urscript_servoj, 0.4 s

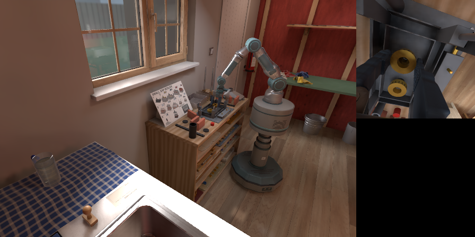R joints -81 35 115 0 30 -57, 107 485 52, 0 1 -100, -66 -75 -1, 55. Torso joints 170. Base. Camera -1527 1005 822, 87 -7 -48, -8 -100 1
servoj([-1.4141, 0.6089, 2.0072, -0.0041, 0.5168, -1.0017])
rq_move(99)
set_torso([0.170])
set_base([0.000, 0.000, 0.0000])

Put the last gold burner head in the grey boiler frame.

servoj([-1.4124, 0.6421, 2.0140, -0.0062, 0.4751, -1.0014])
rq_move(127)
set_base([0.000, 0.000, -0.0002])
